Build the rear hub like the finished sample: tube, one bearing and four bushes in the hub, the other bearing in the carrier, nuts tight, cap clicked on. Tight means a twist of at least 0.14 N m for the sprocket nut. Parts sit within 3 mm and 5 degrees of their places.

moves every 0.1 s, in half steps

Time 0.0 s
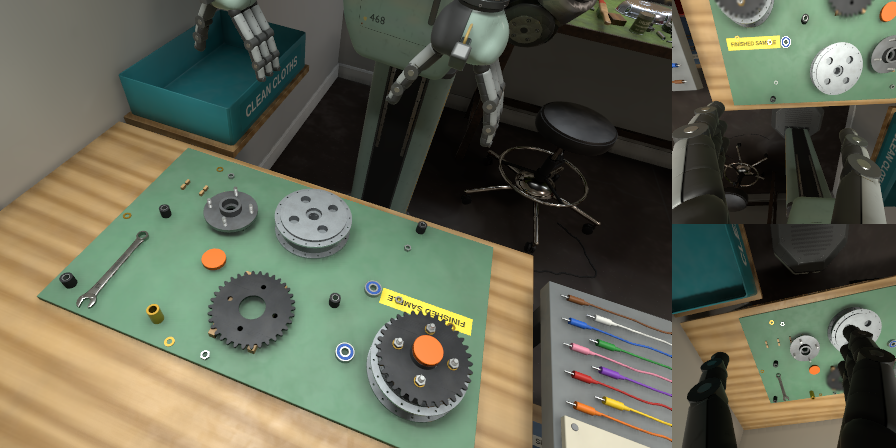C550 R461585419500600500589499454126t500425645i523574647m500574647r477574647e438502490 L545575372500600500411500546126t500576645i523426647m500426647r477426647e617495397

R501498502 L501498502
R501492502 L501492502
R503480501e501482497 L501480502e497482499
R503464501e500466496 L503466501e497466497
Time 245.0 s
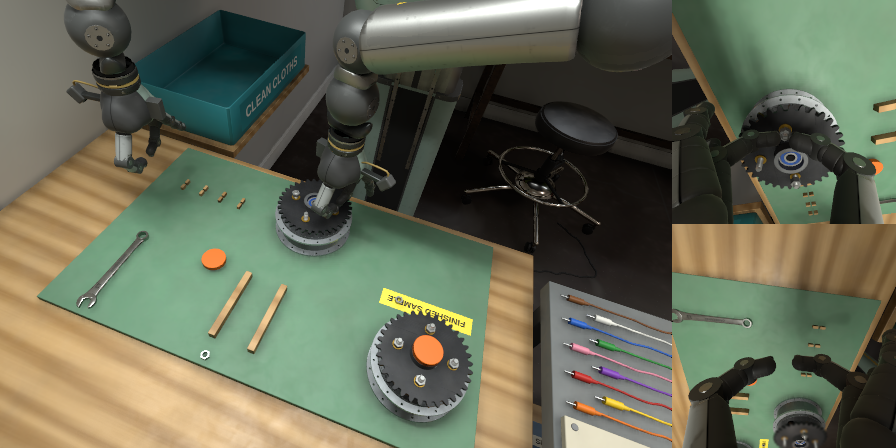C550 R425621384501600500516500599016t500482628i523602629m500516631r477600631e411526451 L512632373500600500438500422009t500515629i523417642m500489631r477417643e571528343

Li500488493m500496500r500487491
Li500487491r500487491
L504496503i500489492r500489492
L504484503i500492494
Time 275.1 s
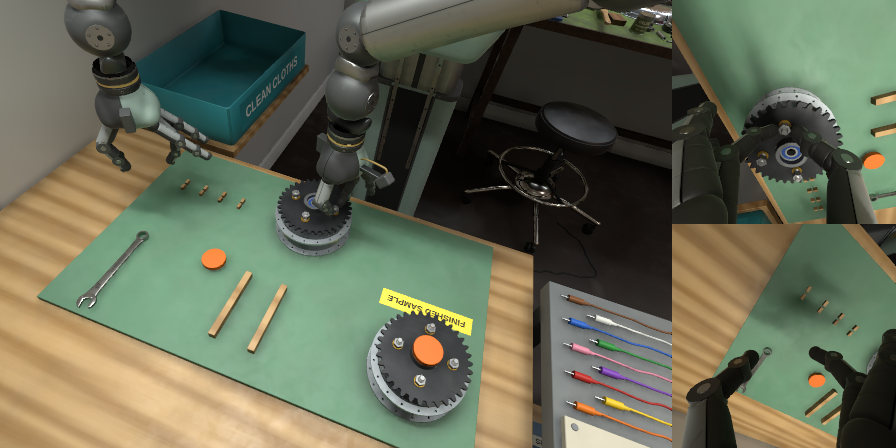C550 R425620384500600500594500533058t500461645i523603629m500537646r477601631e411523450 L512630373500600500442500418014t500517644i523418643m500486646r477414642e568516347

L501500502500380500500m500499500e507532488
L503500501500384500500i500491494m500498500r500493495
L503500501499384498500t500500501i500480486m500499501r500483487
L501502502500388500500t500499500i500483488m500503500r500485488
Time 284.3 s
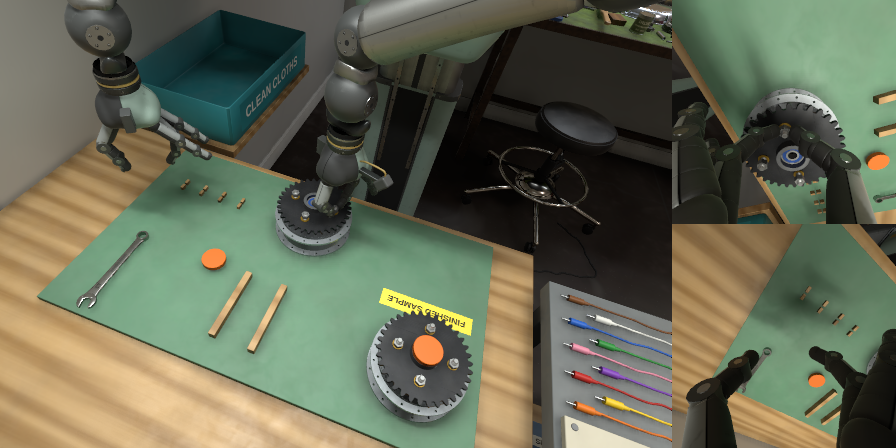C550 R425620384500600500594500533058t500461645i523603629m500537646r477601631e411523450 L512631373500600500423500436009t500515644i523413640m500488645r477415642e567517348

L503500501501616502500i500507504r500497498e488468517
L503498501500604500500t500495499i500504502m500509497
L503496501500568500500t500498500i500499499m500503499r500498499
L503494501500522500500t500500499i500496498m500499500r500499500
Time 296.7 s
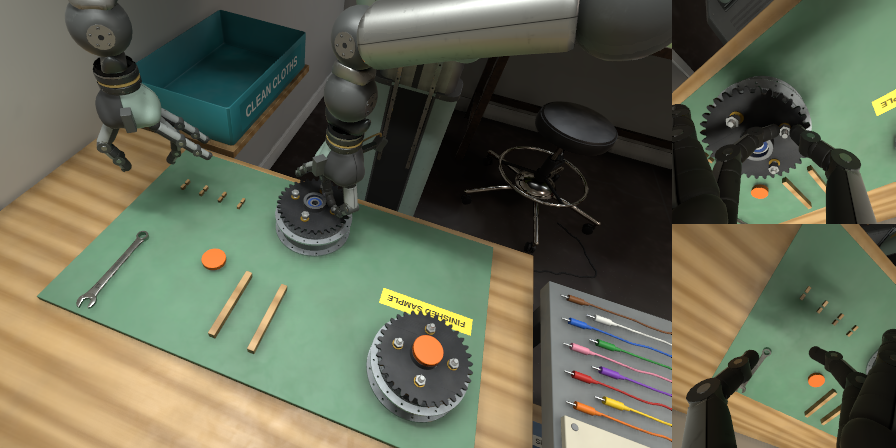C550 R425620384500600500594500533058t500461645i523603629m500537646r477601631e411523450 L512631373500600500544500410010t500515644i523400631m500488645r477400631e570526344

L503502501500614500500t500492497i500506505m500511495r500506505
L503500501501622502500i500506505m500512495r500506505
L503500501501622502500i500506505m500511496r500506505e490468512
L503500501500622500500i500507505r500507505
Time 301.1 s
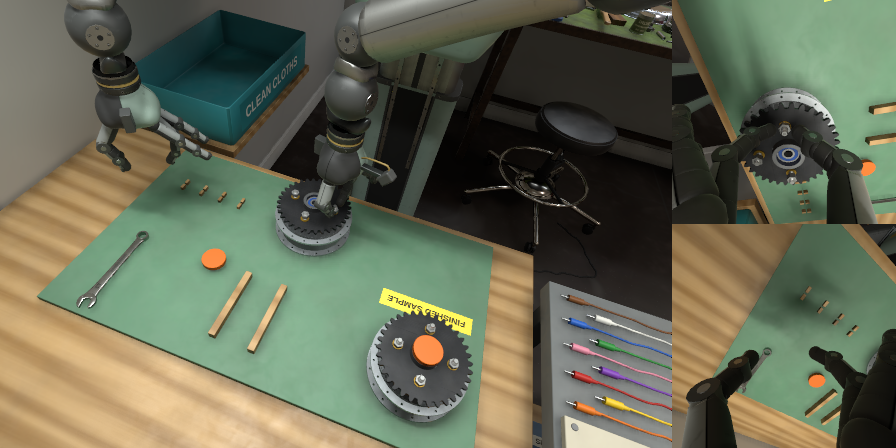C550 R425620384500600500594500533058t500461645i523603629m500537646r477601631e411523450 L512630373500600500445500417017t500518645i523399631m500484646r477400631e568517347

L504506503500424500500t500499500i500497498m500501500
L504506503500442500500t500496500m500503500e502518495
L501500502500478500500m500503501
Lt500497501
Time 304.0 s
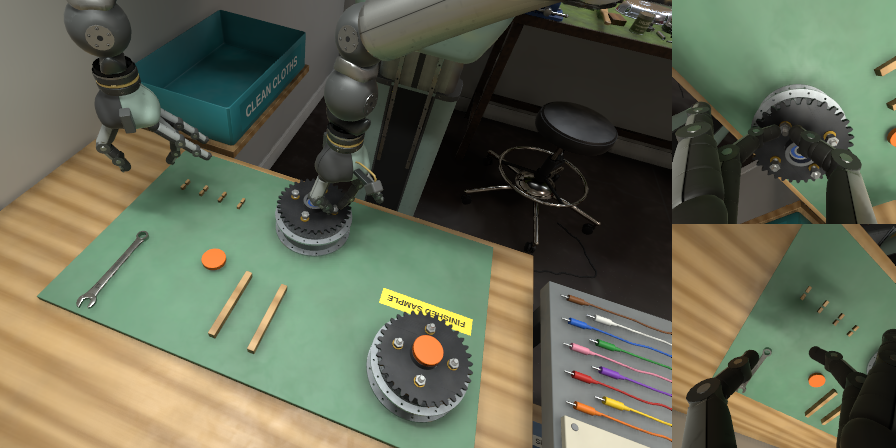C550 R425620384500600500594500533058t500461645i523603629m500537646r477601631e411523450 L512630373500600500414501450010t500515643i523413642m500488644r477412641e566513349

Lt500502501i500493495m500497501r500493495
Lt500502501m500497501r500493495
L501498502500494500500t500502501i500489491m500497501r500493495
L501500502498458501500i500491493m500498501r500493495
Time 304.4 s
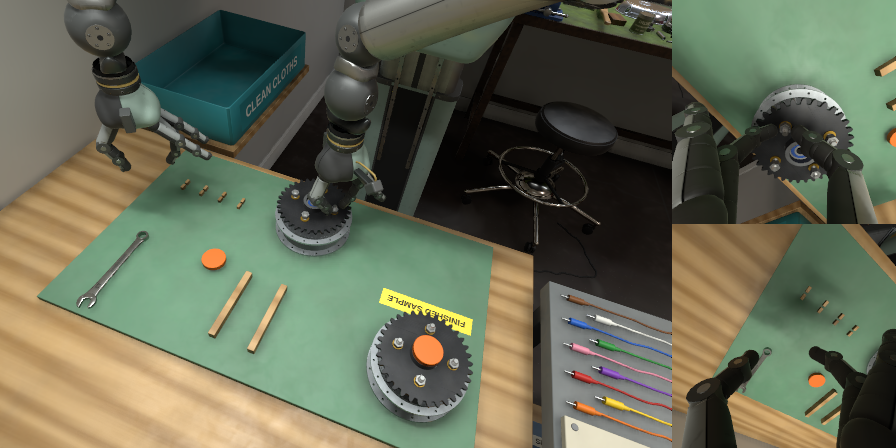C550 R425620384500600500594500533058t500461645i523603629m500537646r477601631e411523450 L512630373501600500414501448016t500518644i523409639m500484645r477405636e566513349

L501502502498420501500m500498501
L501502502501404502500i500495496r500496496e509530487
L503500501500398500500t500500501i500492493m500500501r500495495
L503502501500400500500t500498500m500503499
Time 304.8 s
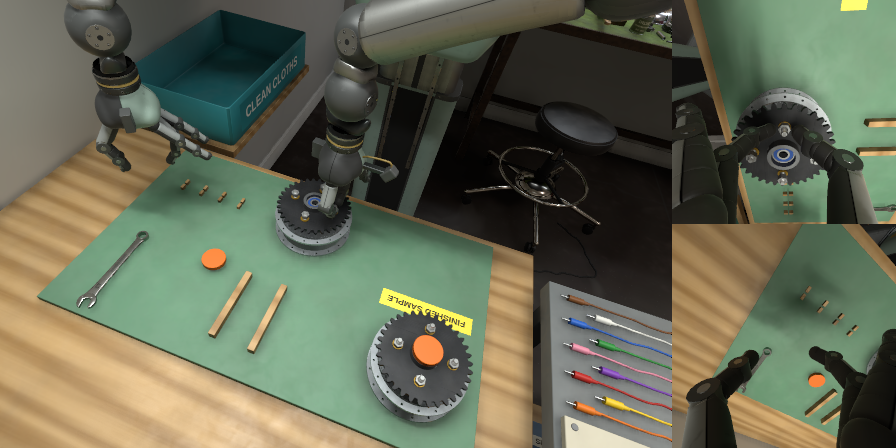C550 R425620384500600500594500533058t500461645i523603629m500537646r477601631e411523450 L512630373500600500464500407018t500518645i523404635m500483646r477403634e568519346

L502504504500404500500t500493498i500496496m500512496r500497498
L502502504500440500500t500498500i500495495m500502500r500495495
Lt500497501m500502502
Lt500497499i500495496m500504499r500498498
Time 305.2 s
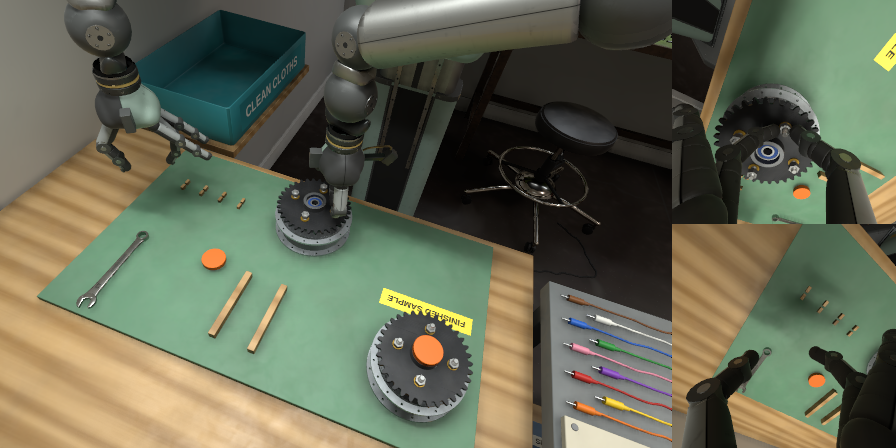C550 R425620384500600500594500533058t500461645i523603629m500537646r477601631e411523450 L511631373500600500509500400011t500515644i523403634m500487646r477400631e570524345

L503502501500500500500i500497497r500501501
Lt500494498i500498498m500507497r500503503
Li500501500r500504504
Li500503503r500504503
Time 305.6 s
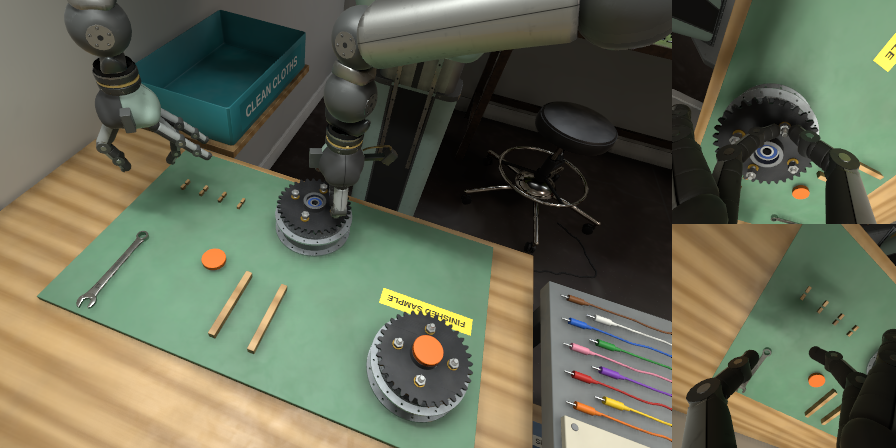C550 R425620384500600500594500533058t500461645i523603629m500537646r477601631e411523450 L511631373500600500510500400008t500514644i523401632m500488646r477401632e569524345

L504500503500506500500r500502502
L504502503500534500500i500503502e492488506
L504504503500562500500i500500499r500501501
L504504503500574500500r500499499
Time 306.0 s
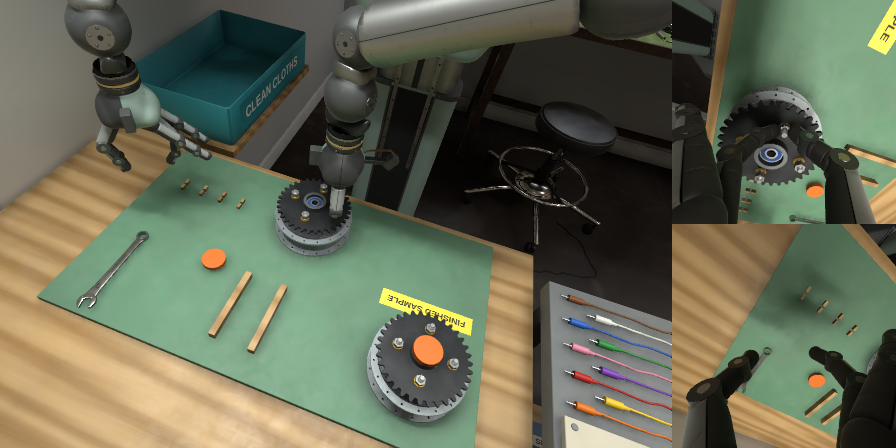C550 R425620384500600500594500533058t500461645i523603629m500537646r477601631e411523450 L512631373500600500487500401008t500514644i523406636m500488646r477403634e568521346

L503506501500578500500
L503506501502580499500
L503506501502578499500t500496499r500501500e486478513
L503506501500578500500
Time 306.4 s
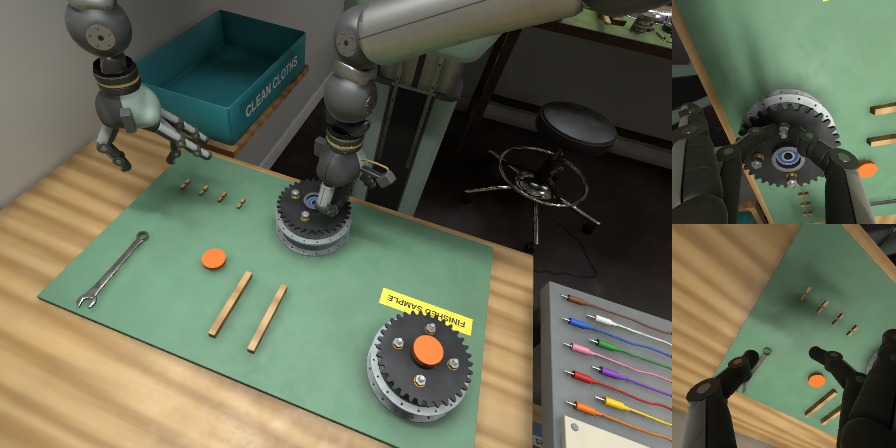C550 R425620384500600500594500533058t500461645i523603629m500537646r477601631e411523450 L512631373500600500436500424008t500513644i523406636m500487646r477402633e567517348

L502506504501572502500m500508497r500502502
L502506504502548499500
L504504503t500498499i500496497m500506498r500501501
Lt500499500i500499499m500502500r500499499
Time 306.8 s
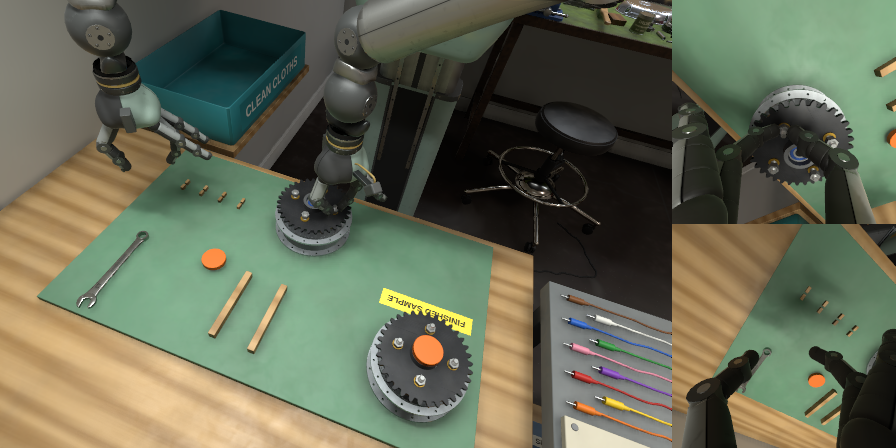C550 R425620384500600500594500533058t500461645i523603629m500537646r477601631e411523450 L512631373500600500414500449008t500513644i523406636m500488646r477404635e566514349

L504502503t500501500i500501500m500499500r500498498
L504500503i500501501r500497497
L504496503t500501500i500503502m500499500
L504494503t500502500m500499500
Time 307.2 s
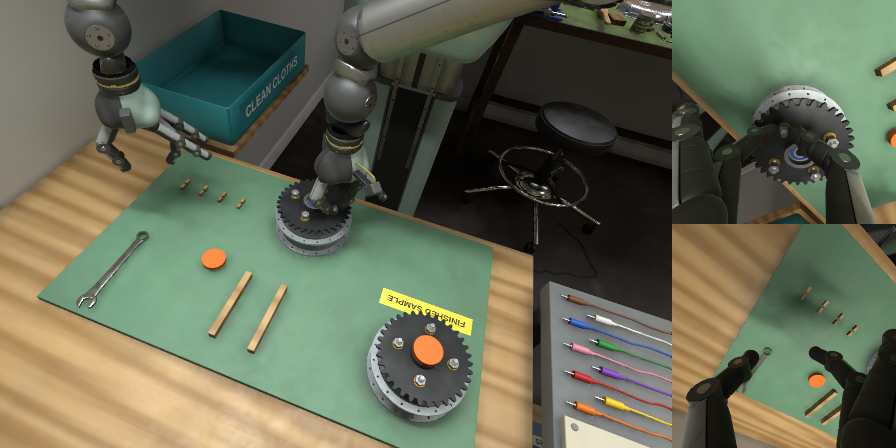C550 R425620384500600500594500533058t500461645i523603629m500537646r477601631e411523450 L512631373500600500414500450011t500514644i523405636m500486646r477406637e566514349

L503492501t500503500i500501500m500497500r500497497
L503494501
Lt500503500i500493495r500495496
Lt500502501i500489492
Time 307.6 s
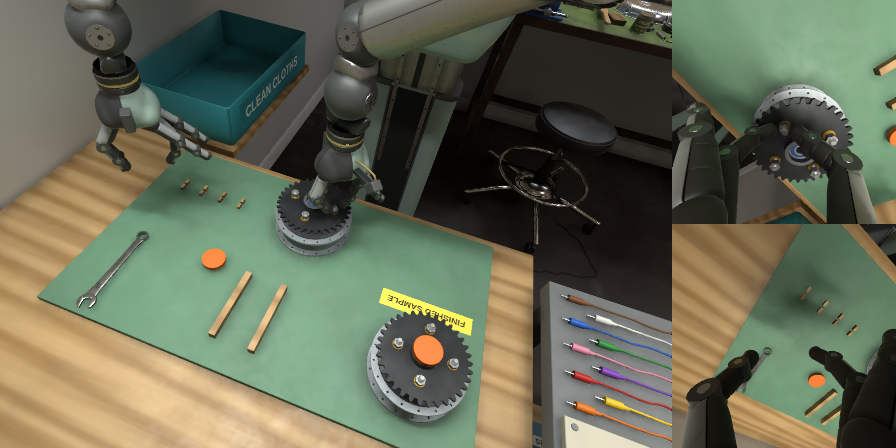C550 R425620384500600500594500533058t500461645i523603629m500537646r477601631e411523450 L512630373500600500414500450016t500517644i523411640m500484646r477407637e566513349

Lt500502501i500492494m500499501r500494495
L503500501501494502500i500496497r500496497
L503502501501462502500i500495496r500496496
L504502503498426501500i500494495
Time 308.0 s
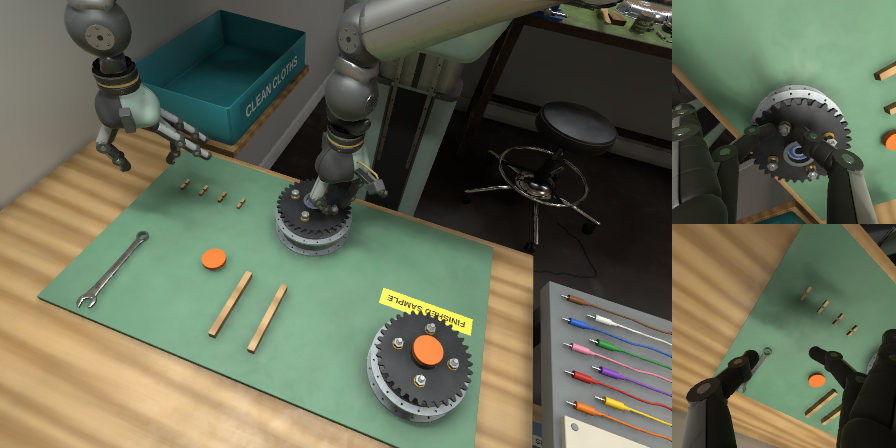C550 R425620384500600500594500533058t500461645i523603629m500537646r477601631e411523450 L512630373500600500420500440019t500519645i523402634m500483647r477404635e567514348

L502502504498408501500r500496497
L502500504500406500500t500499500m500501500r500493494e505526491
L501502502500406500500t500497499i500499499m500505498
L501504502500412500500t500499500i500499499m500502500
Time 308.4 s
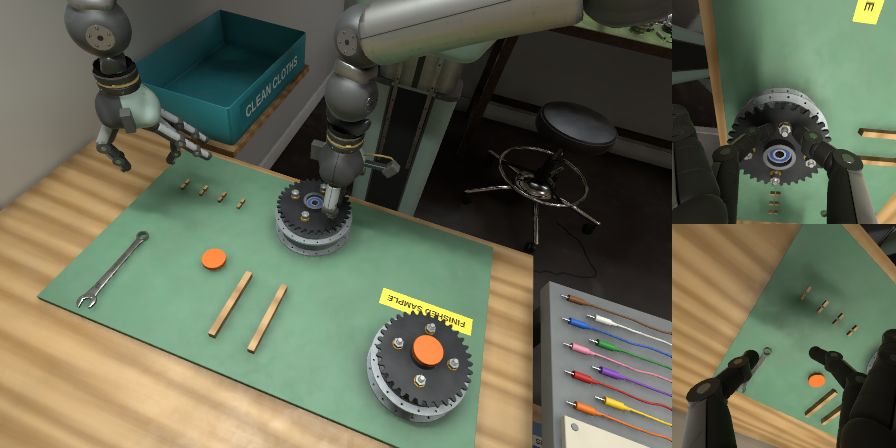C550 R425620384500600500594500533058t500461645i523603629m500537646r477601631e411523450 L512631374500600500477500403017t500518645i523398630m500484647r477401632e569520346

L501502502500444500500t500496500m500504500
Lm500504501
Lt500496500m500504500
L504502500500500500500t500501500m500505500
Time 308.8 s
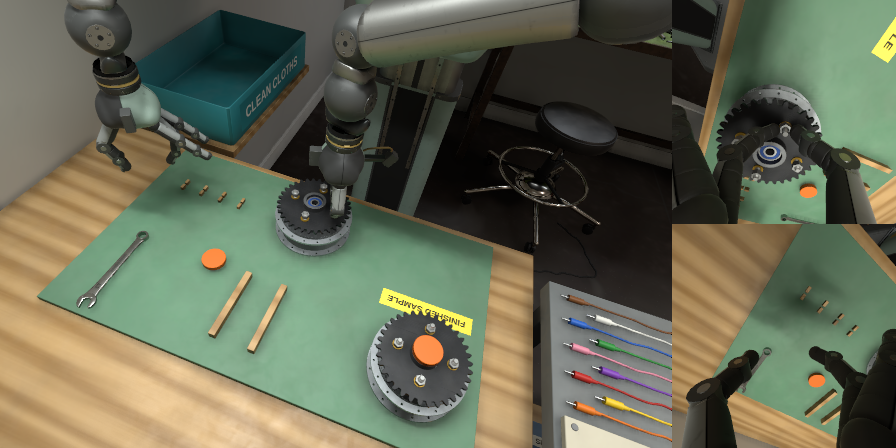C550 R425620384500600500594500533058t500461645i523603629m500537646r477601631e411523450 L511631374500600500502500400010t500516645i523397629m500488647r477399631e569523345

Lt500499500m500501500
Lt500491496i500502502m500515493r500500499
Lt500481491i500505504m500527485r500503502
Lt500476488i500506505m500534478r500505504
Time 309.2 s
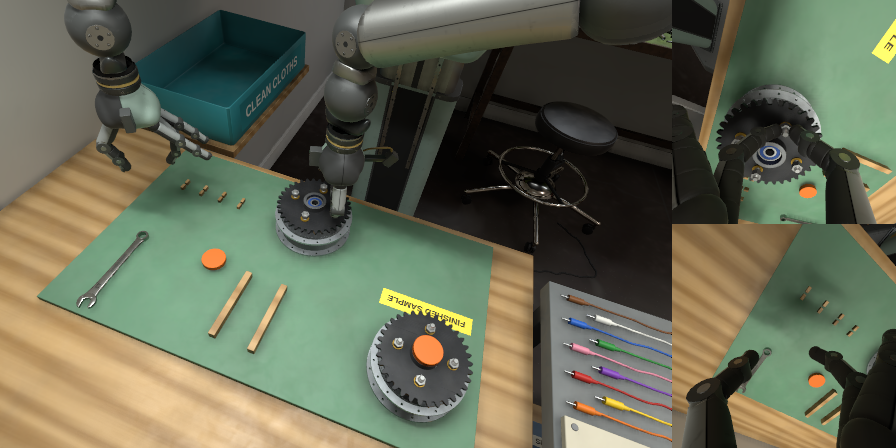C550 R425620384500600500594500533058t500461645i523603629m500537646r477601631e411523450 L511631374500600500502500400006t500514644i523399631m500490646r477402634e569523345

Li500506505r500505504
Lt500481491i500506505m500527484r500504503
L504504500t500480490i500506505m500528483
L504504500500506500500t500479489i500507505m500529482r500502501
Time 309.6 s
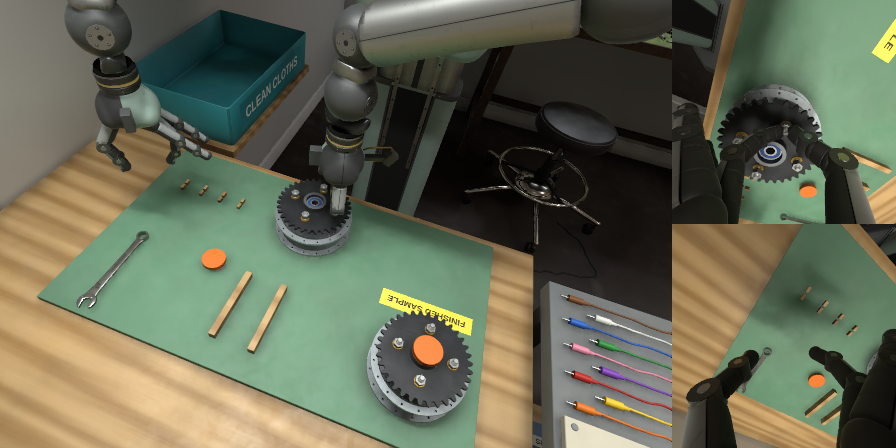C550 R425620384500600500594500533058t500461645i523603629m500537646r477601631e411523450 L511630374500600500502500400001t500512643i523406637m500493644r477410639e569523345

L504506500500532500500
L504508500498558501500e486484511
L504508500497570499500i500502501r500498499
L504510500499572498500i500502501
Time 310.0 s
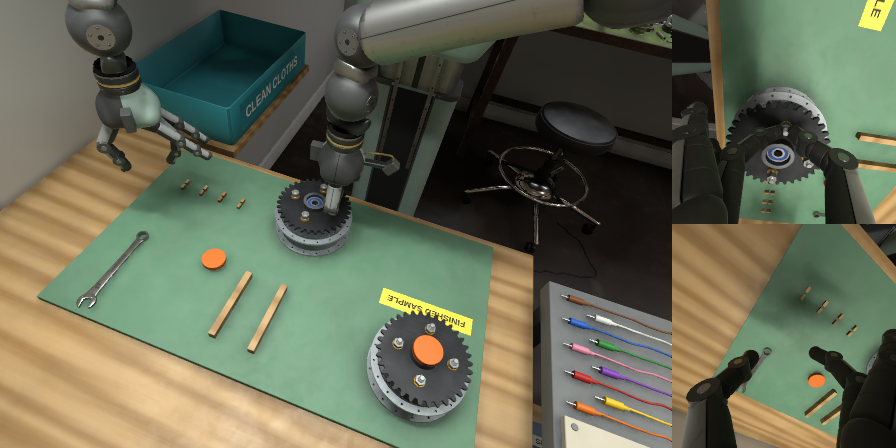C550 R425620384500600500594500533058t500461645i523603629m500537646r477601631e411523450 L511630374500600500468500405002t500512643i523412640m500493644r477414642e568519346

L504510498500574500500i500503502
L504510498498574501500i500504502
L505510497498574501500
L505510497498570501500t500480490i500502501m500531481
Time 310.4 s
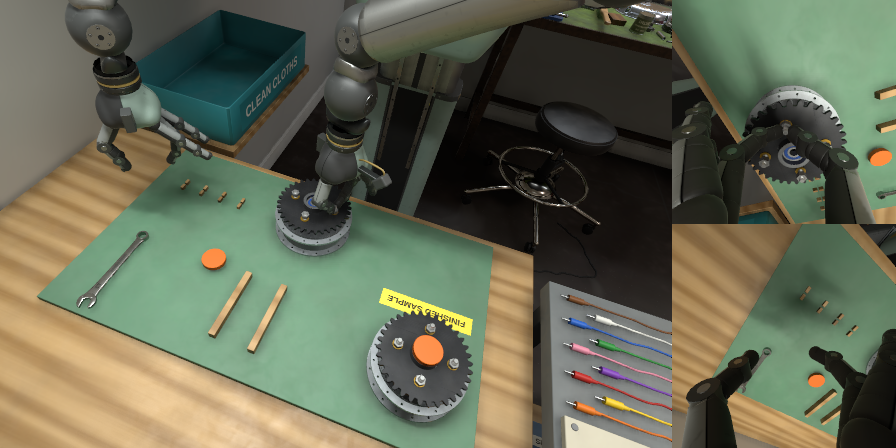C550 R425620384500600500594500533058t500461645i523603629m500537646r477601631e411523450 L511630374500600500425500434002t500512643i523416643m500493644r477412640e567516348

L505510497498546501500i500503501
L505510496m500530481
L504508494t500487494i500497498m500522488r500496497
L504506494t500499499i500486492m500504497r500492494
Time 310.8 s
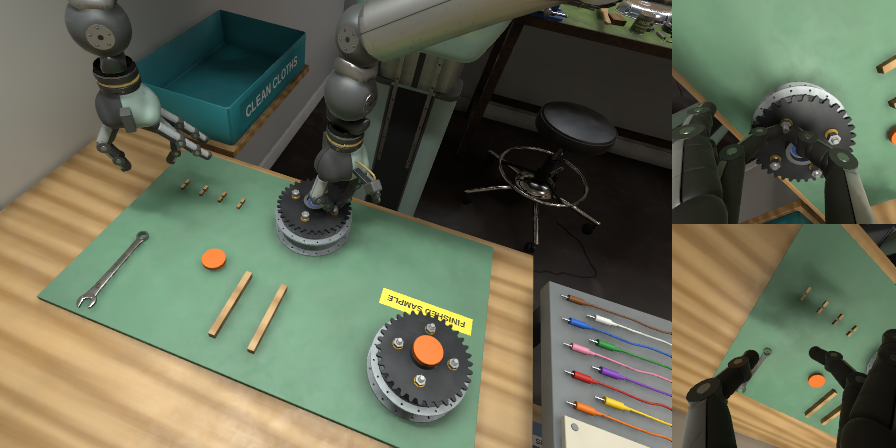C550 R425620384500600500594500533058t500461645i523603629m500537646r477601631e411523450 L511630374500600500414500449002t500511643i523418643m500492644r477411640e566514349

L505504496t500507502i500483489m500491502r500487490
L505500496t500509502i500487491m500489502r500487490
L505496497t500509503m500488503
L504494500500502500500i500496497
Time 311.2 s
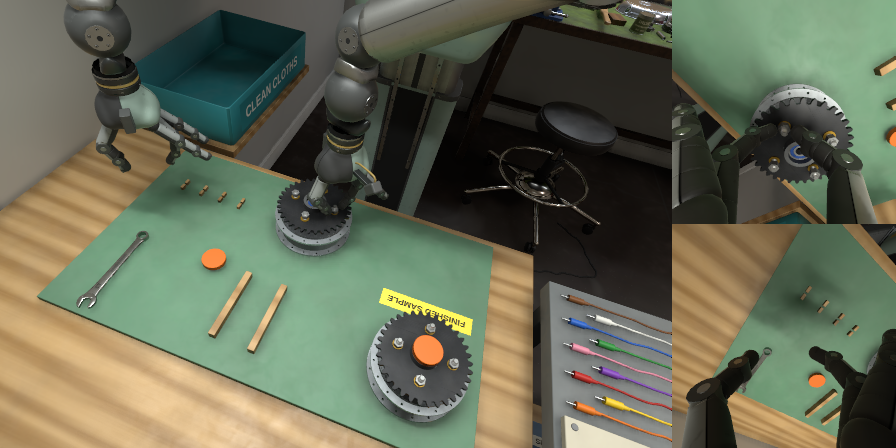C550 R425620384500600500594500533058t500461645i523603629m500537646r477601631e411523450 L512630373500600500414500449018t500519645i523402633m500483646r477399631e567514349

Lt500502500i500496496m500498500
Lm500501500
Lt500499500i500496496m500502500
Lt500499500i500496496
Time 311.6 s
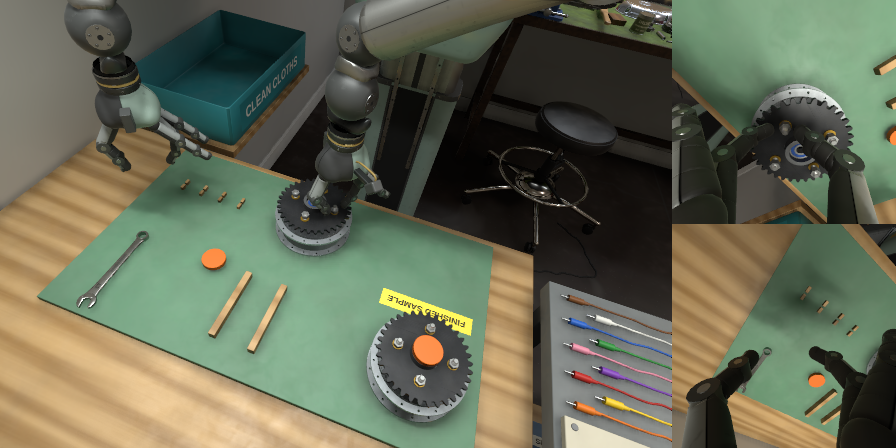C550 R425620384500600500594500533058t500461645i523603629m500537646r477601631e411523450 L512630373500600500413500450021t500520645i523401633m500481647r477397629e567514349

L503496501i500496496
L503486501e498486505
L499474503500496500500
L483472511500484500500
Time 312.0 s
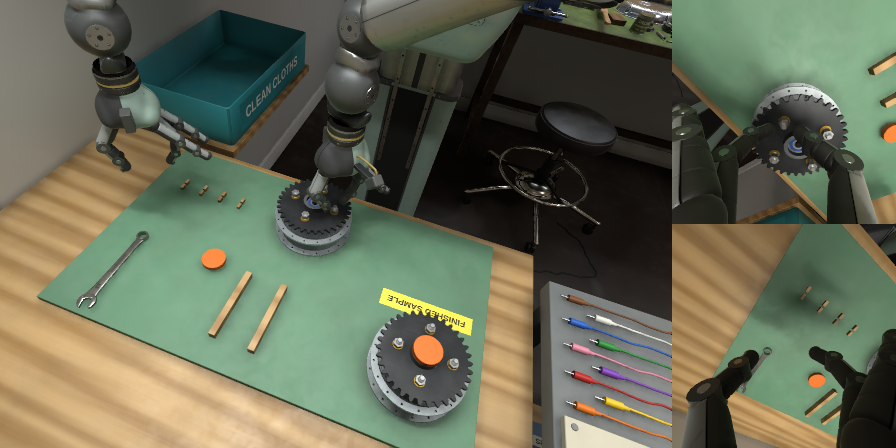C550 R425620384500600500594500533058t500461645i523603629m500537646r477601631e411523450 L511626374500600500415500448021t500520645i523402633m500482647r477397629e567511349

L467476518500468500500i500496496
L448490525500450500500
L435504531500440500500
L438510532500442500500
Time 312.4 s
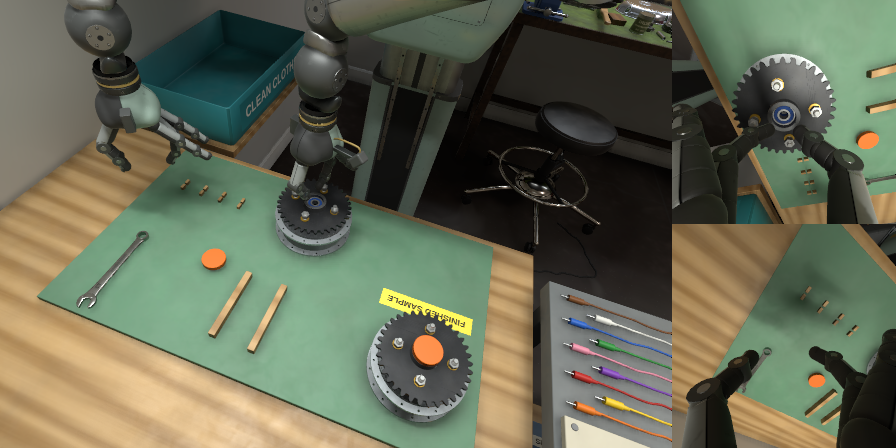C550 R425620384500600500594500533058t500461645i523603629m500537646r477601631e411523450 L499625379500600500440500420020t500520645i523402633m500482647r477397629e559515353

L451510526498450501500i500496496
L470512517498468501500
L486514509498484501500
L497510504501494502500
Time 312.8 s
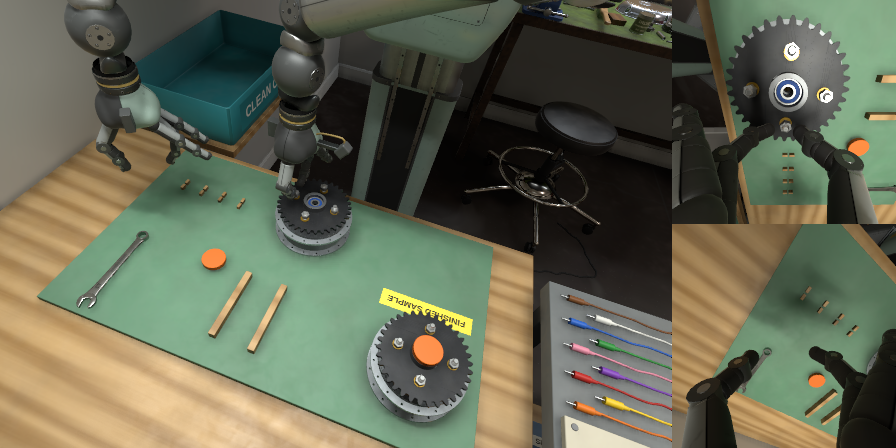C550 R425620384500600500594500533058t500461645i523603629m500537646r477601631e411523450 L493628382500600500458500409020t500520645i523402633m500482647r477397629e552520357

Li500496496
hold
hold
hold
L502504499498476501500i500496496
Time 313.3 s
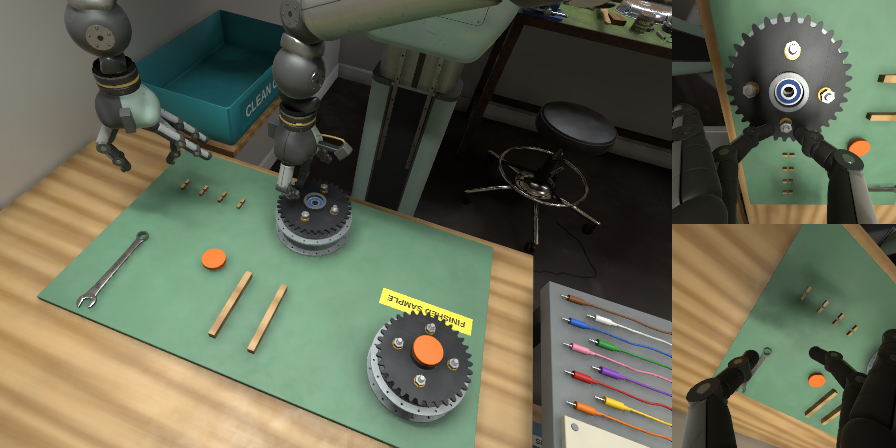C550 R425620384500600500594500533058t500461645i523603629m500537646r477601631e411523450 L492628382500600500458500409020t500520645i523403634m500482647r477397629e552521356

L503508496498446501500e500520496
L504506498500416500500e503528492
L503502501500396500500t500498500i500495495m500502500
L501504502500392500500t500497499i500495496m500504499r500501501
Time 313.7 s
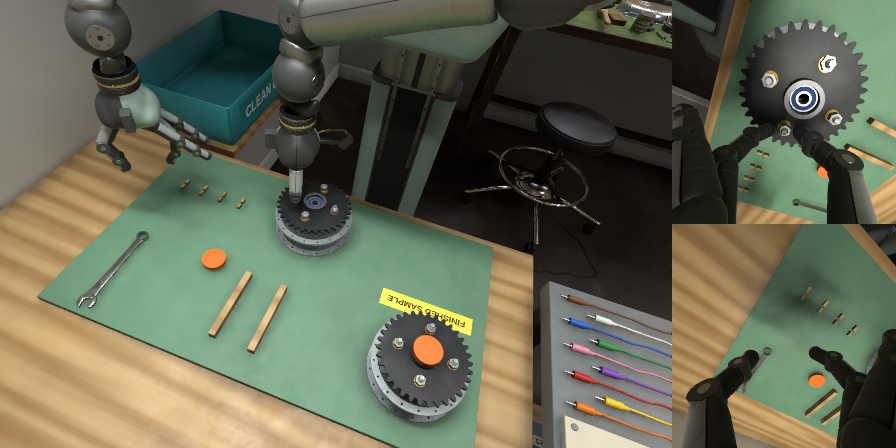C550 R425620384500600500594500533058t500461645i523603629m500537646r477601631e411523450 L493630382500600500514500401020t500519645i523403634m500482647r477397629e553526354

L501504502500398500500t500494498i500497498m500509497r500504503e502534495
L503502501500432500500t500497500i500495496m500503500r500500499
L504502503t500499500m500501500r500499499
L506500504500536500500t500497499i500500499m500505498r500500501
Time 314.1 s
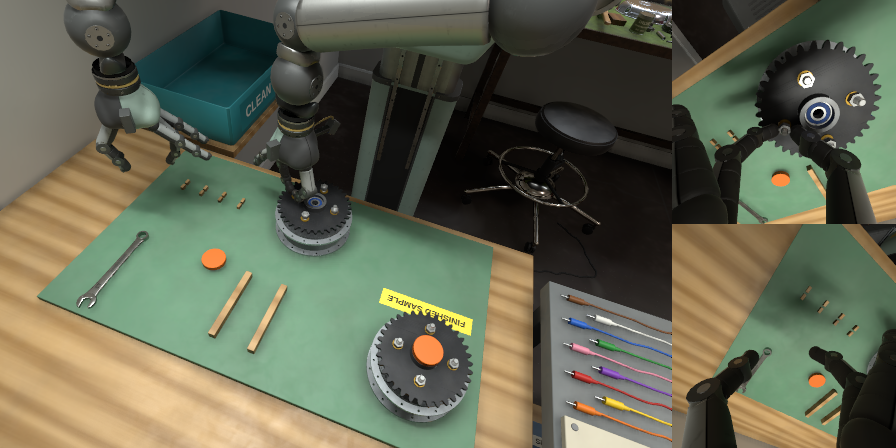C550 R425620384500600500594500533058t500461645i523603629m500537646r477601631e411523451 L492630381500600500560500420012t500516644i523399630m500487646r477399630e554531353

L506500504500590500500t500494497i500504504m500511495r500504504
L504500503500614500500t500493497i500507506m500512495r500506505e492462511
L504498503500620500500t500492497i500507505r500509507
L504498500500618500500i500506505r500507505
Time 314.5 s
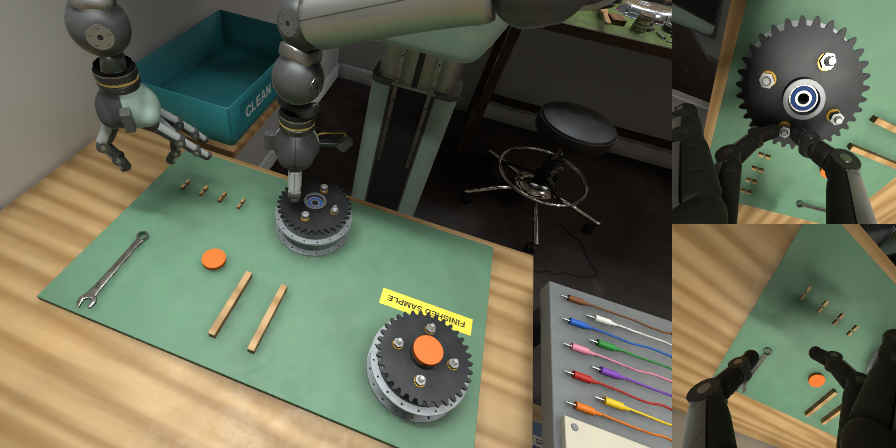C550 R425620384500600500594500533058t500461645i523603629m500537646r477601631e411523450 L492631382500600500489500401009t500515644i523405636m500488645r477406637e552524356

L504498500500620500500i500505504
L504498498500618500500i500506504r500501500
L504498498500618500500i500503502
L504498498500612500500e499494503
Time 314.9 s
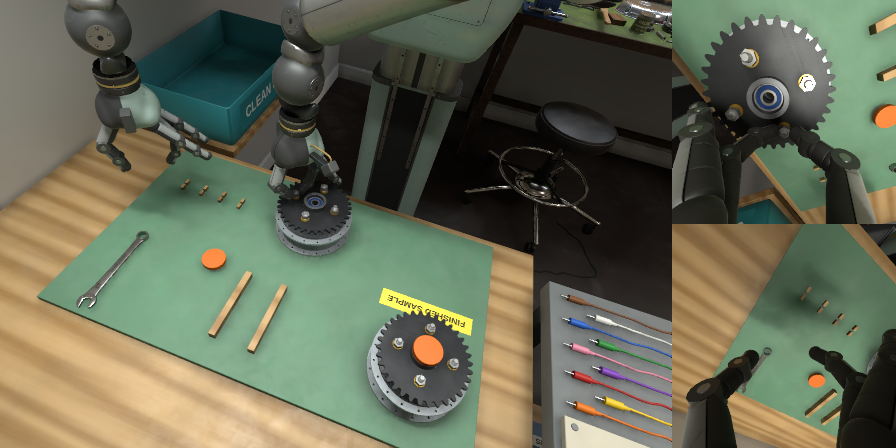C550 R425620384500600500594500533058t500461645i523603629m500537646r477601631e411523450 L493631382500600500415500447009t500514644i523414642m500488645r477415642e550517359

L504498500500602500500t500495498m500509497r500497498e504510494
L502496499500568500500t500498499i500498499m500503499r500498499
L503494501500522500500t500501500i500499499m500499500r500499499
L504492500500460500500
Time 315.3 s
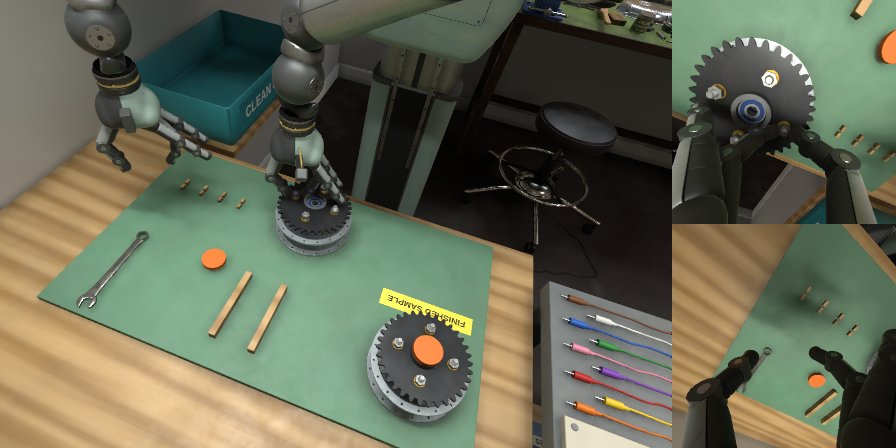C550 R425620384500600500594500533058t500461645i523603629m500537646r477601631e411523450 L493630382500600500400500493010t500515644i523413642m500487645r477415643e551517359

L503494501500408500500t500501500m500499500
L503496501500384500500m500499500
L503498501498382501500t500501500i500497499m500498500r500497498
L502500504498380501500e505536488
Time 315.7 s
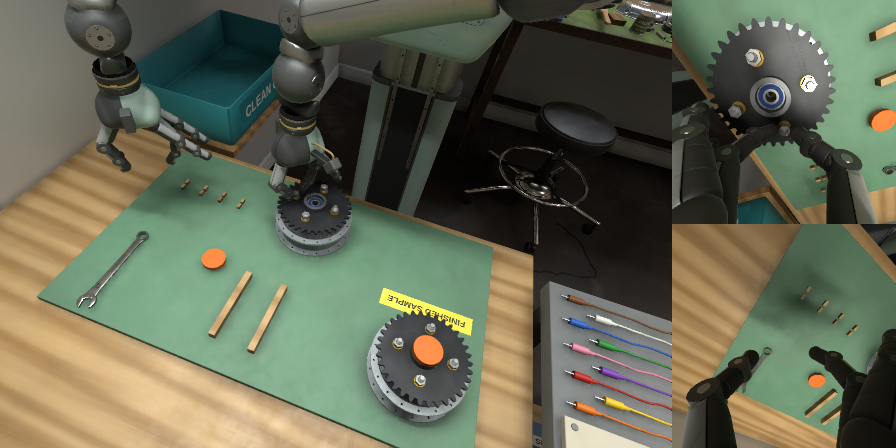C550 R425620384500600500594500533058t500461645i523603629m500537646r477601631e411523450 L493630381500600500433500426013t500516644i523412641m500486646r477414642e553525355

L500500504500382500500r500498499
L500500504500382500500i500499499r500497499
L501500502498384501500t500501501i500486489m500499501r500485489e501512497
L503502501500390500500t500499500i500486489m500502500r500487490e498502501
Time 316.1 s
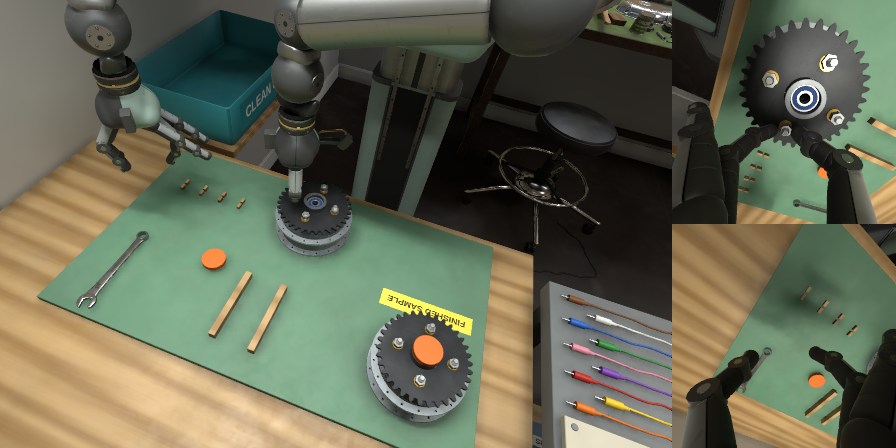C550 R425620384500600500594500533058t500461645i523603629m500537646r477601631e411523450 L492630382500600500514500401015t500517644i523410639m500485646r477408638e554531353

L504502503500398500500t500496499i500491493m500507498r500493494e495494504
L503502501500430500500t500492497i500502501m500512495r500502501
L503502501t500492497i500506505m500511496r500507505
L504500503500536500500t500492497i500506505m500510496r500506505e495488504
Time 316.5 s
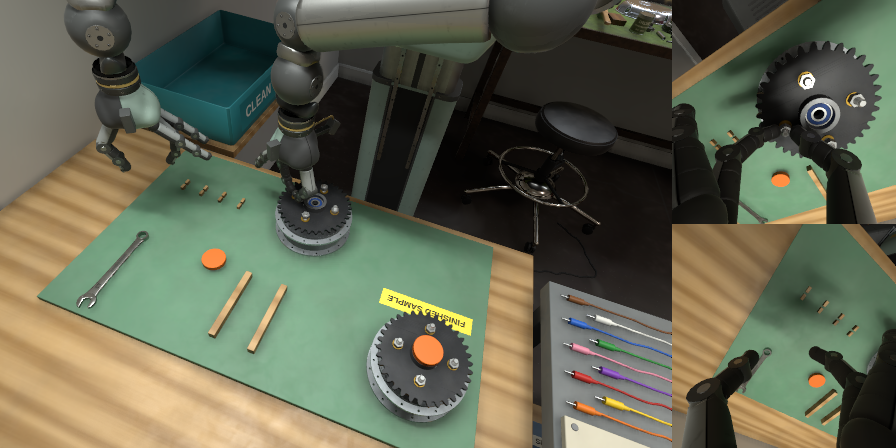C550 R425620384500600500594500533058t500461645i523603629m500537646r477601631e411523450 L492631381500600500560500420009t500515644i523404635m500489644r477404634e554530354

L506500504500590500500t500493498i500507505m500509497r500507505
L504500503500614500500r500507504
L503498501500620500500r500506504e490460516
L504498500500618500500t500492497i500504503m500510496r500507504
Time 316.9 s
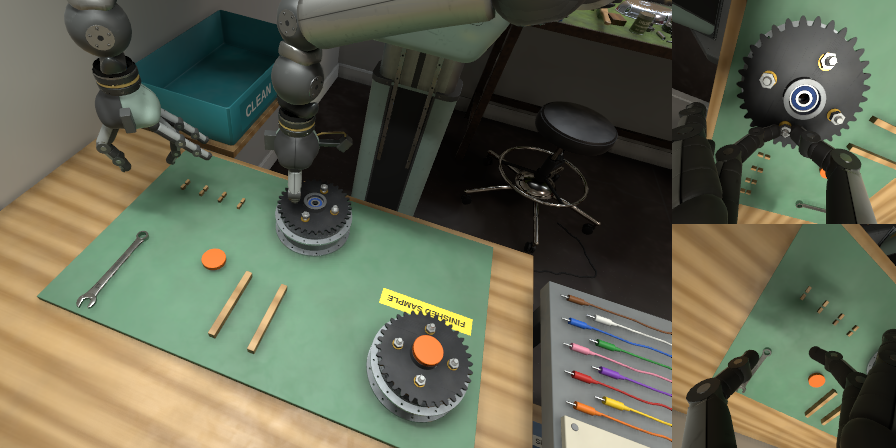C550 R425620384500600500594500533058t500461645i523603629m500537646r477601631e411523450 L492631382500600500489500401009t500515644i523411640m500489645r477412640e552523356

L504498500500620500500i500505503r500507504
L504498498500618500500i500503502r500504502
L504498498500620500500i500501500r500503502
L504498498500614500500t500493498i500501500m500511496r500503501e497494504
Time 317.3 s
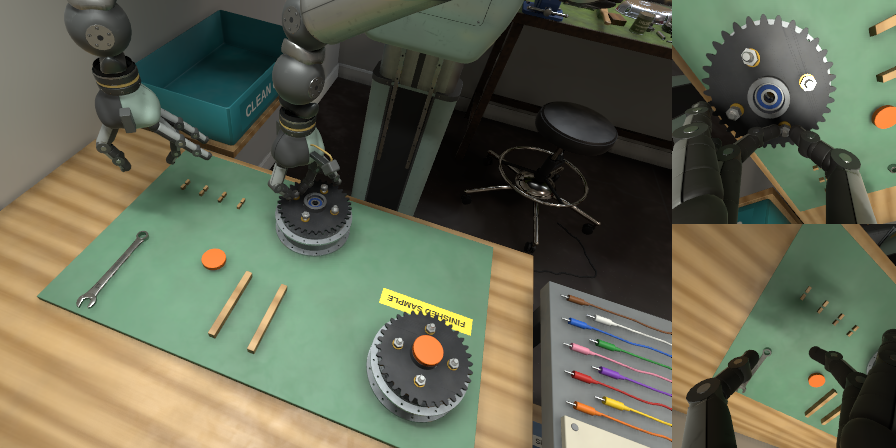C550 R425620384500600500594500533058t500461645i523603629m500537646r477601631e411523450 L493631382500600500416500446009t500515644i523414642m500489645r477418643e550516360

L504498498500604500500t500495498i500501500m500508497r500502501e503516492
L502498499500568500500t500498499i500499500m500503499r500500499
L502494499500524500500t500501500i500499500m500499500r500498499
L503494501500462500500r500498499
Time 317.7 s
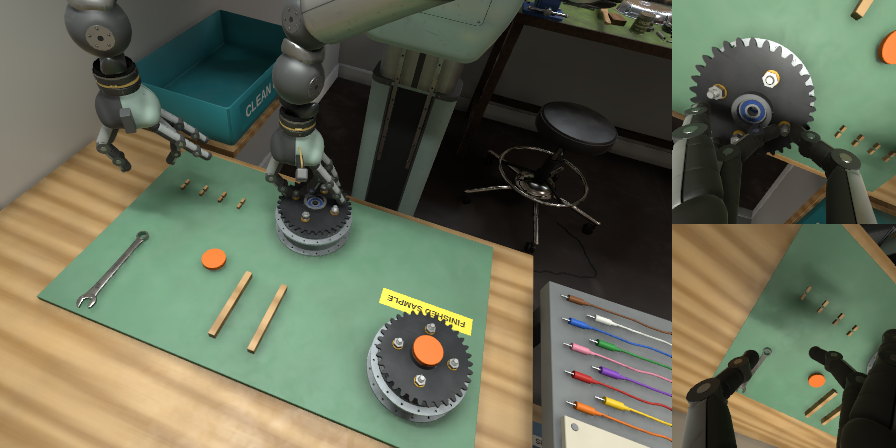C550 R425620384500600500594500533058t500461645i523603629m500537646r477601631e411523450 L493630382500600500400500494010t500516644i523414642m500488645r477419644e550517359

L503494501501408502500t500501500m500499500
L502496504501384502500
L501498502498382501500
L502498504499382498500
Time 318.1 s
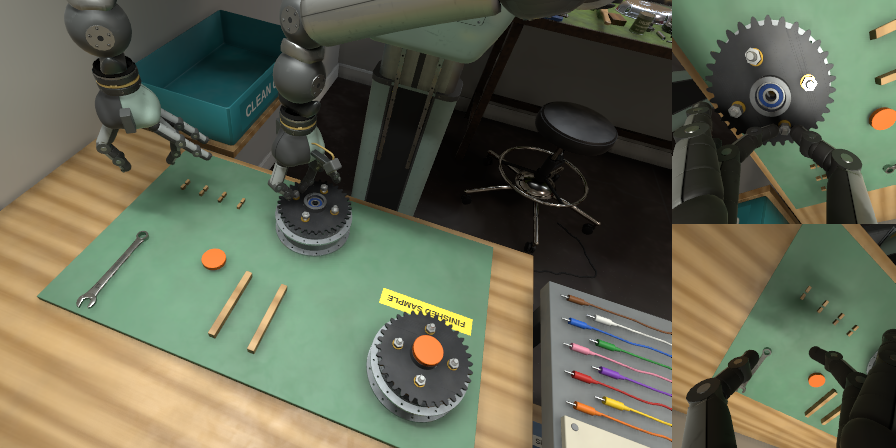C550 R425620384500600500594500533058t500461645i523603629m500537646r477601631e411523450 L493630382500600500432500427013t500517644i523414642m500486645r477418643e553524355

L502498504500380500500
L502500504500380500500e502536495
L501502502500384500500t500502501i500483487m500498501r500480486e496512502
L503502501498390501500t500501501i500486490r500485491e498504501
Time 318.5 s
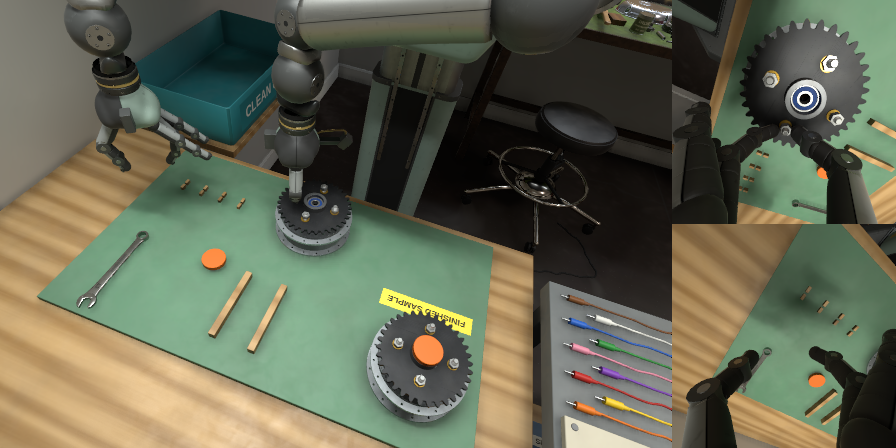C550 R425620384500600500594500533058t500461645i523603629m500537646r477601631e411523450 L492630382500600500515500401014t500517644i523411640m500486646r477414641e554530353

L503502501498400501500t500502501i500486489m500499501r500484488e494500505
L503502501500432500500t500499500i500494495m500501500r500493494
L504502503t500495498i500499499m500507497r500498498e495496504
L506502504500536500500t500491497i500504503m500513495r500502501
